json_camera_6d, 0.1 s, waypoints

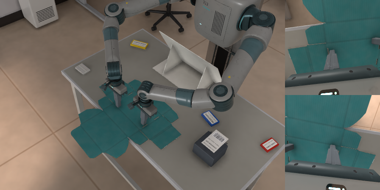R -134 52 1656, 3 69 72, -67 -52 53, 0. L 6 142 1577, -4 63 77, -67 -59 45, 0. Base. Camera 1285, 1 -67 -75
{"right": {"position": [-0.134, 0.052, 1.656], "rotation": [-0.745, 0.495, -0.448, -0.667, -0.524, 0.530], "gripper": 0.000}, "left": {"position": [0.006, 0.142, 1.577], "rotation": [-0.743, 0.497, -0.448, -0.668, -0.592, 0.451], "gripper": 0.000}, "base": [0.000, 0.000, 0.000]}

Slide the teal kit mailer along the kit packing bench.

{"right": {"position": [-0.130, 0.023, 1.652], "rotation": [-0.745, 0.492, -0.451, -0.667, -0.521, 0.532], "gripper": 0.000}, "left": {"position": [0.025, 0.130, 1.562], "rotation": [-0.744, 0.495, -0.449, -0.667, -0.594, 0.450], "gripper": 0.000}, "base": [0.000, 0.001, 0.000]}
